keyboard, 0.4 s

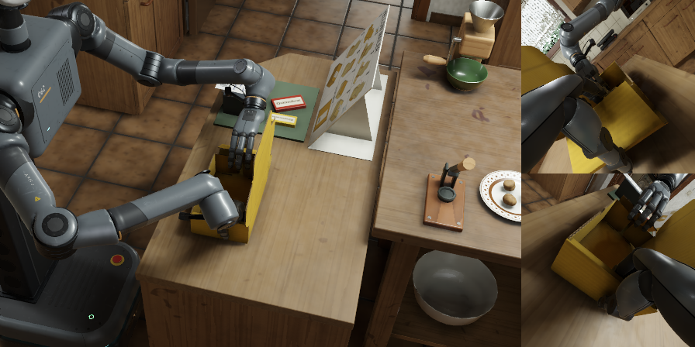R -30 1351 1106, 4 100 -1, 21 0 98, 3, tips 17 35 123, 24 54 124, 6 55 124, -13 55 120. L -1 1320 1347, -3 92 -39, 24 38 89, 96, tips 17 14 121, 29 -107 123, 6 -107 125, -18 -107 121. Base. Camera 2179, 3 72 70, 100 -4 0

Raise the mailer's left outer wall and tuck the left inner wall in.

R> x3 L> a2 r21 s25 i1 thumb 0 -1 1 index 0 1 0
